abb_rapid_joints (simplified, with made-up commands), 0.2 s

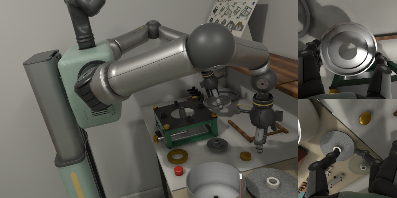R joints 115 40 -128 94 -68 17 97, 563 -293 930, -1 0 -100, 71 70 -1, 38, tips 0 -29 145, 23 102 129, 0 27 146, -23 100 131. L joints 103 31 -117 93 -62 -1 -130, 621 179 894, 23 -2 -97, -19 -98 -3, 126, tips 0 80 142, 23 -73 146, 0 -77 145, -23 -73 146. Torso joints 717. Base. Camera 134 -914 1448, 11 92 -38, 97 -19 -17
T_ROB_R: MoveAbsJ [115.0,40.1,-128.1,94.4,-67.8,17.4,96.7], v10, fine, tool0;
T_ROB_R: g_MoveTo 37.9;
T_ROB_R: Set_thumb [0.0,-28.6,144.6];
T_ROB_R: Set_index [23.0,102.4,129.2];
T_ROB_R: Set_middle [0.0,27.0,146.5];
T_ROB_R: Set_ring [-23.0,100.5,131.1];
T_ROB_L: MoveAbsJ [103.4,31.1,-117.2,93.2,-61.7,-1.2,-129.5], v10, fine, tool0;
T_ROB_L: g_MoveTo 126.1;
T_ROB_L: Set_thumb [0.0,80.1,142.3];
T_ROB_L: Set_index [23.0,-73.4,146.2];
T_ROB_L: Set_middle [0.0,-76.8,144.9];
T_ROB_L: Set_ring [-23.0,-72.7,145.6];
Set_torso [717.5];
Set_base [0.0,0.0,0.0];

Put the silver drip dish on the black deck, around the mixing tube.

T_ROB_R: MoveAbsJ [115.0,40.1,-128.1,94.3,-67.8,17.5,96.7], v10, fine, tool0;
T_ROB_R: g_MoveTo 38.3;
T_ROB_R: Set_thumb [0.0,-28.7,144.5];
T_ROB_R: Set_index [23.0,102.2,129.7];
T_ROB_R: Set_middle [0.0,27.3,146.5];
T_ROB_R: Set_ring [-23.0,102.8,128.9];
T_ROB_L: MoveAbsJ [108.2,30.4,-116.2,93.0,-66.4,6.8,-132.2], v300, fine, tool0;
T_ROB_L: g_MoveTo 124.4;
T_ROB_L: Set_thumb [0.0,61.6,149.0];
T_ROB_L: Set_index [23.0,-67.1,148.3];
T_ROB_L: Set_middle [0.0,-66.0,148.8];
T_ROB_L: Set_ring [-23.0,-62.0,148.1];
Set_base [0.0,-0.1,0.0];
